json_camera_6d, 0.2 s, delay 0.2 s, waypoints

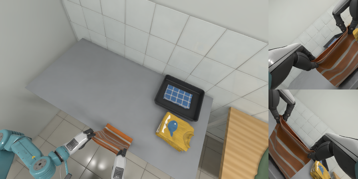R -61 313 605, 6 -5 100, 24 -97 -6, 0, tips 15 36 126, 21 49 125, 4 49 126. L -216 236 632, 28 6 96, -58 81 12, 0, tips 15 -40 125, 20 -51 126, 3 -46 125. Base. Camera 1692, 7 -47 -88
{"right": {"position": [-0.061, 0.313, 0.605], "rotation": [-0.970, -0.238, 0.048, 0.235, -0.970, -0.061], "gripper": 0.000, "thumb": [0.015, 0.036, 0.126], "index": [0.021, 0.049, 0.125], "middle": [0.004, 0.049, 0.126]}, "left": {"position": [-0.216, 0.236, 0.632], "rotation": [0.766, 0.589, -0.257, -0.580, 0.806, 0.115], "gripper": 0.000, "thumb": [0.015, -0.040, 0.125], "index": [0.020, -0.051, 0.126], "middle": [0.003, -0.046, 0.125]}, "base": [0.000, 0.000, 0.000]}

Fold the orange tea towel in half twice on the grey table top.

{"right": {"position": [-0.059, 0.295, 0.561], "rotation": [-0.968, -0.248, 0.046, 0.251, -0.964, 0.084], "gripper": 0.000, "thumb": [0.016, 0.050, 0.122], "index": [0.020, 0.042, 0.122], "middle": [0.005, 0.045, 0.124]}, "left": {"position": [-0.216, 0.219, 0.587], "rotation": [0.765, 0.591, -0.255, -0.617, 0.787, -0.027], "gripper": 0.000, "thumb": [0.018, -0.060, 0.116], "index": [0.020, -0.035, 0.119], "middle": [0.004, -0.041, 0.122]}, "base": [0.001, 0.000, 0.000]}
